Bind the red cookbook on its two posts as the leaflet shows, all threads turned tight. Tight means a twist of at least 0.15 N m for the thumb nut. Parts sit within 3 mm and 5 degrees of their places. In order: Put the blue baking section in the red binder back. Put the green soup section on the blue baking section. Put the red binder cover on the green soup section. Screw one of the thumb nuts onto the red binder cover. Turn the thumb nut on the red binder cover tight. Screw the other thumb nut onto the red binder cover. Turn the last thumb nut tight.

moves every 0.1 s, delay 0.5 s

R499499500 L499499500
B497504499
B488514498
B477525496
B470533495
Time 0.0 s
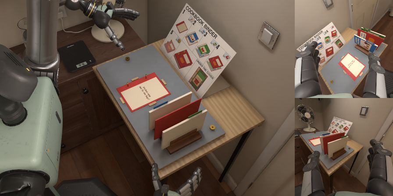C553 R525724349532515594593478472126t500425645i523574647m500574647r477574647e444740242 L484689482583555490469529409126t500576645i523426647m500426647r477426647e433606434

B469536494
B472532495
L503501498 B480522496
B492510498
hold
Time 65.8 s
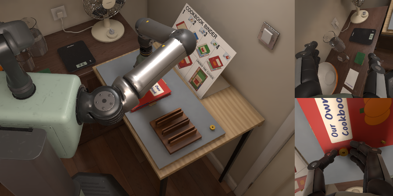C553 R501779504500600499410499456033t500474645i523524647m500524647r477524647e533674446 L346725510525558578572543445126t500576645i523426647m500426647r477426647e367621449

R499498499500445500500e499500501
R499499498500445500500
R500499499500445500500e500503501
R500499499500445500500
R499500498500446500500
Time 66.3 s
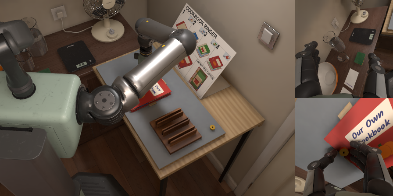C553 R501779504500600500493500400033t500474645i523524647m500524647r477524647e533674446 L346725510525558578572543445126t500576645i523426647m500426647r477426647e367621449

R498498499501445500500e499501501
R499498499501445500500
R500499499500445500500
R500499499500445500500
R499500499500449500500
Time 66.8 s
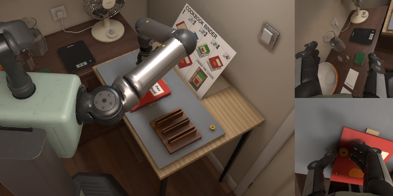C553 R501779504500600500583500444033t500474645i523524647m500524647r477524647e533674446 L346725510525558578572543445126t500576645i523426647m500426647r477426647e367621449

R499502499500468500500
R499505499500489500500
hold
hold
hold
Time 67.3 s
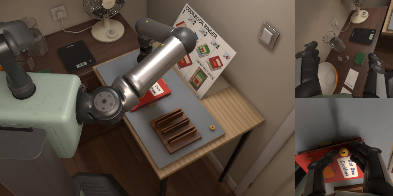C553 R501779504500600500591500542033t500474645i523524647m500524647r477524647e533672446 L346725510525558578572543445126t500576645i523426647m500426647r477426647e367621449

R500499499500502500500t500502500i500497500m500498500r500498500
R500497499500504500500t500505500i500494500m500495500r500495500
R499497499501507499500
R499497498501512499500t500505500i500495500m500495500r500495500
R499498498500527500500t500505498i500497499m500498499r500498499
R499499499500543500500t500515495i500492498m500493498r500493498
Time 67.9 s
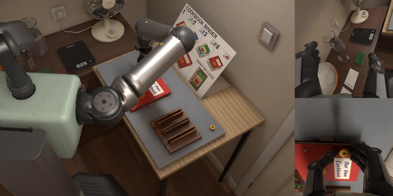C553 R501780504500600500581500559032t500474645i523524647m500524647r477524646e532671447 L346725510525558578572543445126t500576645i523426647m500426647r477426647e367621449

R499500499500550500500
R500499499500552500500i500494498m500492498r500494499e501508501
R501499499500552500500i500496499m500490498
R501499499500552500500t500507498i500499500m500492498r500499500
R500499499500552500500t500504499i500501501m500493499r500501501
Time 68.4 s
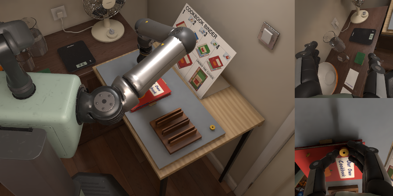C553 R501779504500600500593500538023t500479645i523518647m500520647r477518646e533672446 L346725510525558578572543445126t500576645i523426647m500426647r477426647e367621449

R500499498500552500500t500503500i500503501m500494499r500502501e499506502
R500499498500551500500t500501500i500503501m500495499r500503501
R499499498500552500500t500501500i500503501m500496499r500503501
R499499499500552500500
R499500499500551500500t500501499i500502500m500497499r500502500e499505502
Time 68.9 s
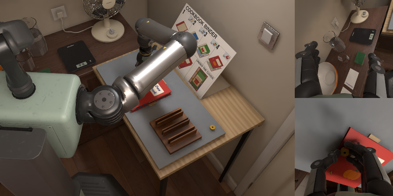C553 R501780504500600500583500445018t500484644i523510645m500520647r477512645e534677446 L346725511525558578572543445126t500576645i523426647m500426647r477426647e367621449

R499500499500552500500r500502500e497497503
R499499499500552500500i500501500m500498499
R499499499500551500500
R499499499500552500500t500504499i500499500m500497499r500499500e498499502
R499499499500552500500t500506498m500496499r500498500
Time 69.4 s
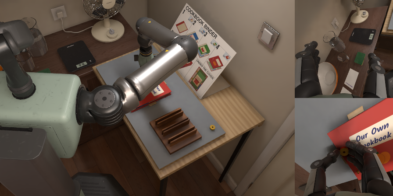C553 R501779504500600500500500400020t500481645i523514646m500519647r477515646e536681445 L346725510525558578572543445126t500576645i523426647m500426647r477426647e367621449

R499498499500552500500t500507498i500498500e498500502
R499499498500552500500e497499503
R498499498500552500500t500506498e498498502
R498499498500552500500t500505499
R498499498500552500500t500504499i500501500m500497499r500501500e500505501
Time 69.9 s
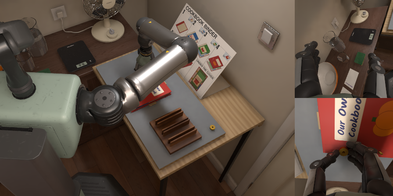C553 R501780504500600500417500445021t500480645i523515646m500519647r477517646e536681445 L346725510525558578572543445126t500576645i523426647m500426647r477426647e367621449

R498499498500552500500t500503499e497498503
R498499499500551500500i500502500m500498499
R497498499500552500500t500502499r500501500
R497499499501552501500e499500501
R498499500501552500500t500504499e499495501
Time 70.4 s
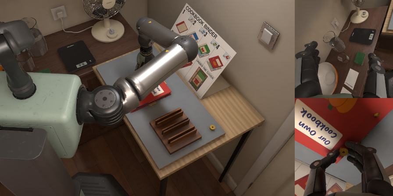C553 R501780504500600500408500539020t500481645i523513646m500519647r477515646e536681445 L347725510525558578572543445126t500576645i523426647m500426647r477426647e367621449

R498498500500552500500t500506499i500499500m500497500r500499500
R498499500500552500500t500508497i500498499m500496499r500498499
R499499500500548500500t500507498e500506501
R499499500501530500500t500505498i500499500r500499500
Rt500504499
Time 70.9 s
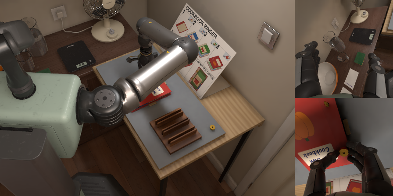C553 R501780504500600500481500598021t500480645i523515646m500519646r477516646e536682445 L347725510525558578572543445126t500576645i523426647m500426647r477426647e367621449

R499498500500502500500m500496499r500501501
Rt500503499
Rt500503499i500501500m500497499
R499499500500499500500t500502499m500498499
R499499500500498500500t500501500i500501500m500499500
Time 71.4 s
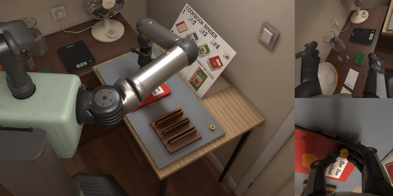C553 R500780504500600500561500579020t500481645i523513645m500519647r477514645e536683445 L346725510525558578572543445126t500576645i523426647m500426647r477426647e367621449

R499499500500495500500t500500499m500501500
R499498500501491500500t500499500r500501500
R500498499501484500500i500501500m500501500
R500499499500468500500t500499500i500502500m500502500r500502500
R499499499500453500500t500497500i500504500m500504500r500504500e497492503
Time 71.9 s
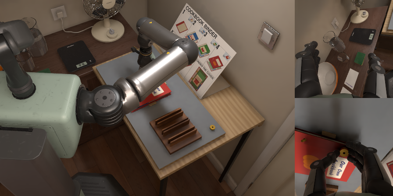C553 R500780504500600500562500578020t500481645i523514646m500519647r477515646e536683445 L346725510525558578572543445126t500576645i523426647m500426647r477426647e367621449

R499499499500447500500t500496500i500504500r500504500
R500499499500445499500t500496500m500502500
R499499499500444500500i500502500r500502500e496491503
R499499499500445500500t500499500i500503500r500502500
R500498499500444500500t500501500i500503501r500502500
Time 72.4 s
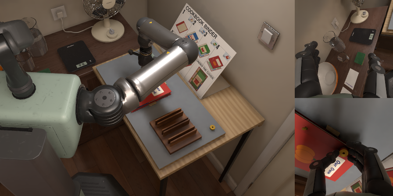C553 R500780504499600500528500596024t500479645i523515646m500520647r477516646e536683445 L346725510525558578572543445126t500576645i523426647m500426647r477426647e367621449

R499499499500445500500i500503501r500502500
R499499499500445500500e495491504
R499499499500444500500
R499498499500445500500i500501500
R499499499500445500500e498500502
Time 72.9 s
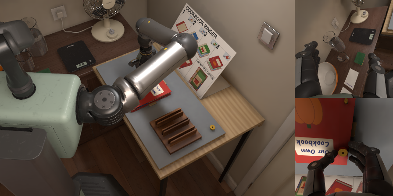C553 R500780504499600500431500572031t500475645i523520646m500523647r477521646e535678446 L346725510525558578572543445126t500576645i523426647m500426647r477426647e367621449

R500499499501444500500
R500500498501445500500e499501501
R500498499500446500500
R500499499500445499500
R499499500501445500500e499503502
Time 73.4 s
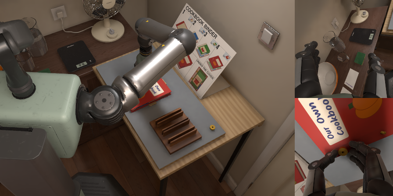C553 R500779504499600499403499477029t500476645i523522647m500523647r477522646e533674447 L346725510525558578572543445126t500576645i523426647m500426647r477426647e367621449

R498499499500444500500
R500499498500445500500e500504501
R500499499500445500500
R500499499500445500500
R499498500501445500500e499500501
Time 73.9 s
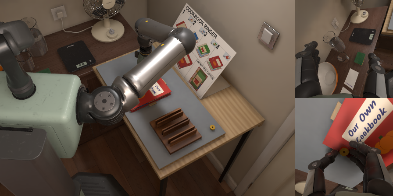C553 R501779504500600499472500404029t500476645i523522647m500523647r477522646e532673447 L346725510525558578572543445126t500576645i523426647m500426647r477426647e367621449

R498499499501446500500
R499499498500445500500e500504501
R499499499500445500500
R500500499500445500500
R500498499500445500500
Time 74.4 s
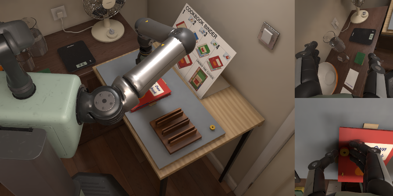C553 R501779504500600500569500428029t500476645i523522647m500523647r477522646e533673447 L346725510525558578572543445126t500576645i523426647m500426647r477426647e367621449

R499498499500449500500
R499499499501468500500
hold
R499499499500499500500
hold
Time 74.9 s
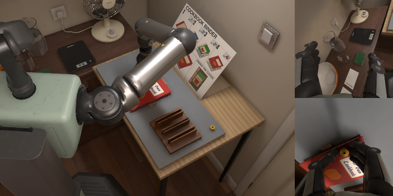C553 R501780504500600500597500524029t500476645i523522647m500523647r477522646e533673447 L346725510525558578572543445126t500576645i523426647m500426647r477426647e367621449

Rt500502500i500498500m500498500r500499500
R499499499500502500500t500505500i500494500m500495500r500495500
R500499499500503500500t500505500i500495500m500495500
R500499499500506500500t500501500i500499500m500499500r500500501
R499499498500511500500t500506498i500498499m500497499r500498499
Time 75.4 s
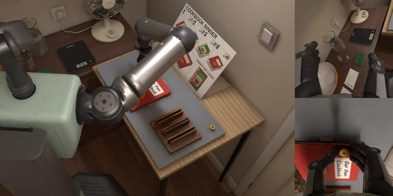C553 R500779504500600500581500558029t500476645i523522647m500523647r477522646e532671447 L346725510525558578572543445126t500576645i523426647m500426647r477426647e367621449

R499499498500527500500t500508497i500497499m500496499r500498499
R499500499500543500500t500504498i500498499m500497499r500499499
R500499499500551500500t500504499i500498500m500495499r500498500
R500499499500552500500i500498499m500494498
R500499499500552500500t500505498r500498499e500505501
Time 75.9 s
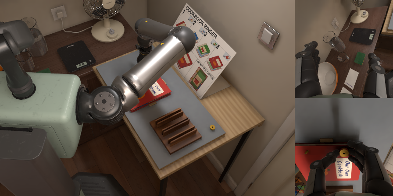C553 R500779504500600500585500552023t500479645i523518647m500520647r477519647e532672447 L346725510525558578572543445126t500576645i523426647m500426647r477426647e367621449

R499499499500552499500t500506498i500498499m500493498r500498499
R499499499500552499500t500507498i500498500r500498499
R499499499500552500500t500507498i500498500m500492498r500498500
R499499498500552500500
R499499498500551500500t500506498
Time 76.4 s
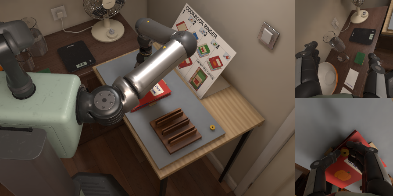C553 R500780504500600500596500471020t500483644i523515646m500520647r477517646e534676446 L346725510525558578572543445126t500576645i523426647m500426647r477426647e367621449

R499499498500552500500t500505499m500493498e500506501
R498499498500552500500t500503499i500501500m500494498r500501500
R498499498500552500500m500495499r500502501e498498502
R498499498500551500500t500502500i500502501
R498499499500551500500m500496499r500502501e497501503
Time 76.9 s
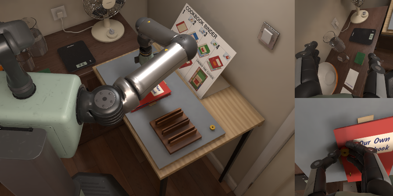C553 R501780505501600500529500404019t500483644i523513645m500520647r477514645e535680446 L347725510525558578572543445126t500576645i523426647m500426647r477426647e367621449

R498500499500553500500e497498503
R498499499500552500500t500503499i500501500m500497499
R499499499500552500500t500502499i500501500r500501500e500504501
R499500498500552500500m500499500e498499502
R499499497500552500500r500501500
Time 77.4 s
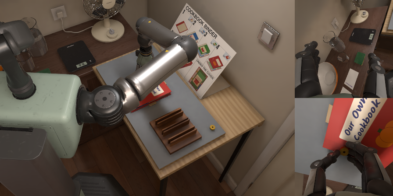C553 R501780504500600499437500422020t500481645i523514646m500519647r477515646e535681445 L346725510525558578572543445126t500576645i523426647m500426647r477426647e367621449

R498499497500552500500t500504499e501504500
R498500498500552500500t500506498m500497499e500501501
R498499499500552500500i500499500r500499500e498497502
R498499499500552500500
R498499499501552500500t500506498e499502501
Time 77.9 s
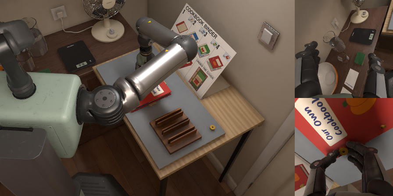C553 R501779505500600500401500510021t500480645i523515646m500518647r477517646e535681446 L347725511525558577572543445126t500576645i523426647m500426647r477426647e367621449

R498499500501552500500e499496501
R498499500500552500500
R498499500500552500500t500505499
R498499500501552500500e501507500
R498499500501549500500t500504499m500496499
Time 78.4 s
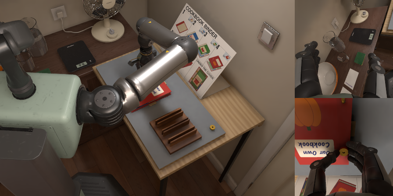C553 R501780504500600500454500589020t500480645i523515646m500518647r477516646e536682445 L346725510525558578572543445126t500576645i523426647m500426647r477426647e367621449

R499498500500530500500
R499499500t500503499i500501500m500497499
Rr500501500
R499499500501500500500t500502499
hold
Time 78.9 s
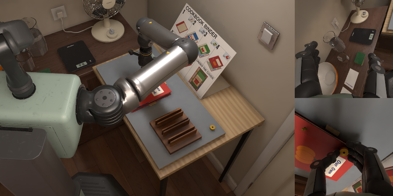C553 R501780504500600500547500588020t500481645i523515646m500519647r477516646e536683445 L346725510525558578572543445126t500576645i523426647m500426647r477426647e367621449

Rm500498499
R499498500500498500500t500501500m500499500
R499498500500496500500t500501500m500501500
R499498500500491500500t500499500i500501500
R499498499500484500500m500502500r500501500
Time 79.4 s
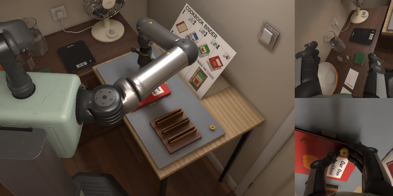C553 R501780504500600500562500578020t500481645i523515646m500519647r477517646e536684445 L346725510525558578572543445126t500576645i523426647m500426647r477426647e367621450

R499499499500468500500t500499500i500502500r500502500e498495502
R500500499500453500500t500497500i500504500m500504500r500504500
R500499499500446500500t500496500i500504500m500503500r500504500e496491503
R499499499500445500500m500502500
R499498499500445500500t500498499
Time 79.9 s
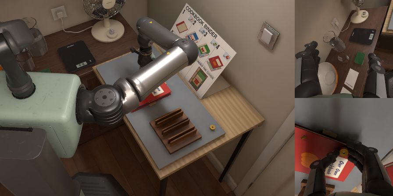C553 R500779504500600500553500584022t500479645i523516646m500519647r477517646e536684445 L346725510525558578572543445126t500576645i523426647m500426647r477426647e367621450

R499499499500445500500i500502500r500501500e496493504
R499499498500445500500t500501500r500501500
R499499499500445500500t500501500i500502500e496491503
R499499499500445500500
R499499499500444500500
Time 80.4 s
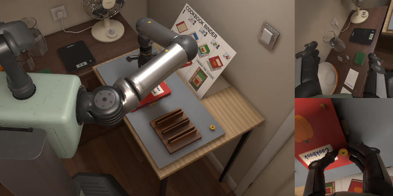C553 R500780504499600500466500594030t500476645i523520646m500523647r477521646e535680445 L346725510525558578572543445126t500576645i523426647m500426647r477426647e367621449

R499499499500445500500
R500499499500445500500
R500499499501444500500
R499499499501445500500e499500501
R499499499500445500500e499504502
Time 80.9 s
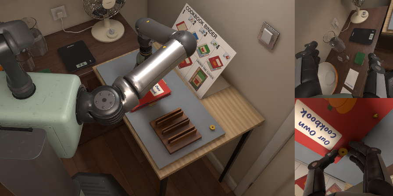C553 R500779504500600499402500518029t500476645i523522646m500523647r477522646e534676446 L346725510525558578572543445126t500576645i523426647m500426647r477426647e367621449

R500499499500445500500
R500499499500445500500e499502502
R499499499500445499500
R499499499500445499500e499502502
R499498499501445500500
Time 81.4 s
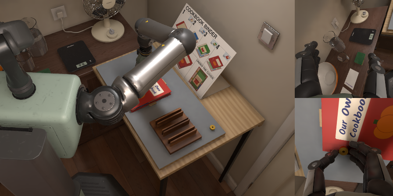C553 R500779504500600500435500424029t500476645i523522646m500523647r477522646e533674447 L346725510525558578572543445126t500576645i523426647m500426647r477426647e367621449

R500499499500445500500
R499499499500445500500e499501501
R499499498500445500500
R501499497500445500500e502504499
R501499497500444500500
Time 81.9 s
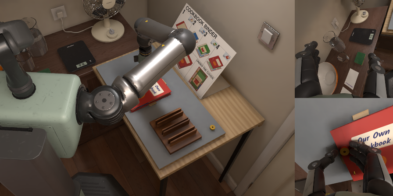C553 R500779504501600500533499406029t500476645i523522646m500523647r477522646e533674447 L346725510525558578572543445126t500576645i523426647m500426647r477426647e367621449

R501500496500445500500
R500498498500445500500
R500499497500448500500
R500499498500468500500
hold
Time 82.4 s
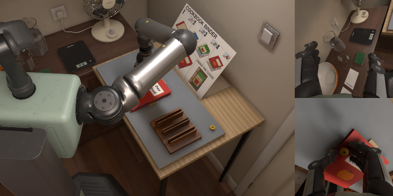C553 R501779504500600500598500482029t500476645i523522646m500523647r477522646e534674446 L346725510525558578572543445126t500576645i523426647m500426647r477426647e367621449

hold
hold
R500500498t500503500i500497500m500496500r500497500
R500500498500501500500t500507500i500494500m500493500r500494500
R500500498500502500500t500510500i500491500m500490500r500490500
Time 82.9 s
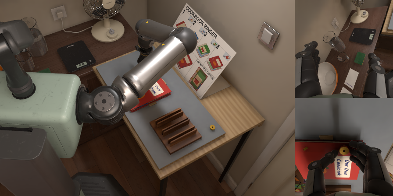C553 R501779503500600500581500559029t500476645i523522646m500523647r477522646e533672446 L346725510525558578572543445126t500576645i523426647m500426647r477426647e367621449

R500499498500503500500t500502499i500499500m500499499r500499500
R499499498500504500500t500509497i500497499m500495498r500497499
R499499499500506500500t500516492i500494497m500491496r500494497
R499499499500510500500t500521490i500490496m500487495r500490496
R499498499500517500500t500520490m500486495
R498498500500532500500t500520490i500494498m500484494r500494498
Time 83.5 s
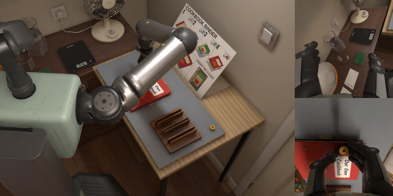C553 R502780503500600500582500557020t500481645i523518646m500518647r477517646e534672446 L346725510525558578572543445126t500576645i523426647m500426647r477426647e367621449

R498498500501546499500t500521490i500493498m500481494r500495499
R498498500501552499500i500492498m500481493r500496499
R498499500500553500500m500480492e499505502
R498499500500553500500i500491497m500479492
R499499500500553500500
